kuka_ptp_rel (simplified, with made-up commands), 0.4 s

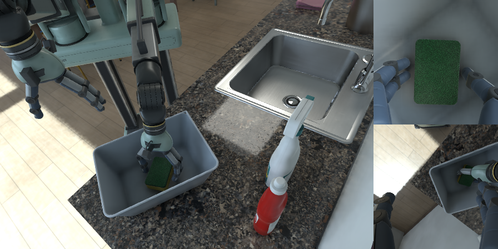R joints -17 110 241 0 -110 -73, 645 16 295, 0 0 -100, 0 100 0, 126, tips 0 -75 146, 12 74 147, -12 74 147. L joints 3 84 147 9 -66 64, 691 171 30, 32 -12 -94, -35 -94 0, 81, tips 0 50 146, 12 -48 147, -12 -48 147. Torso joints 715. Camera 1052 296 639, -66 -4 -75, 10 99 -13

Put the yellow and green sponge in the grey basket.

L: PTP_REL {A1 0.15, A2 3.71, A3 -5.1, A4 -0.17, A5 -3.69, A6 0.43}
L: GRIP(80.7)
